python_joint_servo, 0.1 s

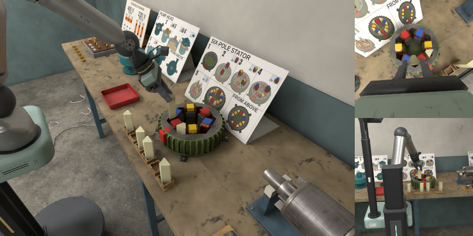R joints 25 17 5 115 -21 19 27, 553 -213 192, 45 -26 -86, -50 -87 1, 35. Torso joints 490. Camera 222 -854 656, 39 68 -62, 86 -52 -3
arm.servo_j([0.434, 0.297, 0.088, 1.999, -0.363, 0.330, 0.475])
arm.gripper.move(0.035)
torso.move(0.490)

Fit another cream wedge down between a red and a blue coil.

arm.servo_j([0.404, 0.319, 0.058, 2.015, -0.389, 0.291, 0.509])
arm.gripper.move(0.025)
